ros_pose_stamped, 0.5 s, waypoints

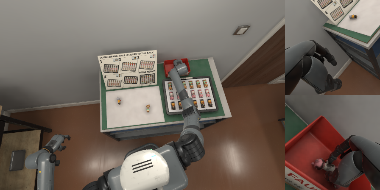R 654 -543 919, 0 -17 -99, 96 -29 5, 9, tips 16 29 123, 25 63 125, 6 45 63, -13 42 56. L 387 401 1065, -1 -1 -100, -83 56 0, 19, tips 17 -22 124, 26 -71 125, 6 -43 75, -13 -41 67. Base. Camera 129 -20 2093, 33 -13 -93, -39 -92 -1
right_pose: {position: {x: 0.6538, y: -0.5429, z: 0.9187}, orientation: {x: 0.802, y: 0.591, z: -0.050, w: 0.070}}
right_gripper: {position: 0.0087}
right_thumb: {thumb_x: 0.0161, thumb_y: 0.0286, thumb_z: 0.1232}
right_index: {index_x: 0.0249, index_y: 0.0626, index_z: 0.1252}
right_middle: {middle_x: 0.0056, middle_y: 0.0450, middle_z: 0.0634}
right_ring: {ring_x: -0.0134, ring_y: 0.0416, ring_z: 0.0564}
left_pose: {position: {x: 0.3868, y: 0.4010, z: 1.0649}, orientation: {x: 0.467, y: -0.884, z: 0.003, w: 0.006}}
left_gripper: {position: 0.0193}
left_thumb: {thumb_x: 0.0170, thumb_y: -0.0216, thumb_z: 0.1239}
left_index: {index_x: 0.0257, index_y: -0.0714, index_z: 0.1249}
left_middle: {middle_x: 0.0056, middle_y: -0.0434, middle_z: 0.0745}
left_ring: {ring_x: -0.0131, ring_y: -0.0406, ring_z: 0.0665}
base: {forward: 0.0000, left: 0.0000, turn_left: 0.000}

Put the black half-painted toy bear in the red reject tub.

right_pose: {position: {x: 0.6537, y: -0.5430, z: 0.9189}, orientation: {x: 0.802, y: 0.591, z: -0.050, w: 0.070}}
right_gripper: {position: 0.0144}
right_thumb: {thumb_x: 0.0166, thumb_y: 0.0249, thumb_z: 0.1232}
right_index: {index_x: 0.0249, index_y: 0.0684, index_z: 0.1252}
right_middle: {middle_x: 0.0056, middle_y: 0.0437, middle_z: 0.0734}
right_ring: {ring_x: -0.0133, ring_y: 0.0400, ring_z: 0.0652}
left_pose: {position: {x: 0.3868, y: 0.4011, z: 1.0648}, orientation: {x: 0.467, y: -0.884, z: 0.003, w: 0.006}}
left_gripper: {position: 0.0194}
left_index: {index_x: 0.0260, index_y: -0.0709, index_z: 0.1249}
left_middle: {middle_x: 0.0056, middle_y: -0.0438, middle_z: 0.0742}
left_ring: {ring_x: -0.0134, ring_y: -0.0407, ring_z: 0.0660}
